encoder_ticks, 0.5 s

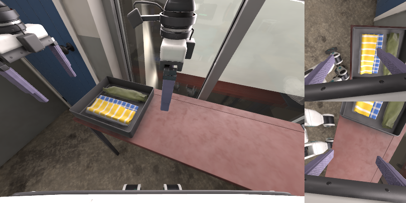R joints 119 21 -95 98 117 -92 -4, 401 -49 1045, 0 0 -100, 99 -17 0, 128. L joints 124 61 -104 98 108 -103 118, 437 339 1045, 1 0 -100, 99 -17 1, 128. Torso joints 315. Base. Head 0 49. Camera 148 0 1281, 66 0 -75, 0 -100 0
3402,2290,970,3158,3383,996,1998,128,3456,2737,866,3165,3279,877,3389,128,315,0,0,2048,2047,2603

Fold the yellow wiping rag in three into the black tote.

3412,2363,984,3228,3391,981,1986,128,3493,2766,851,3207,3302,863,3421,128,316,0,0,2048,2047,2603
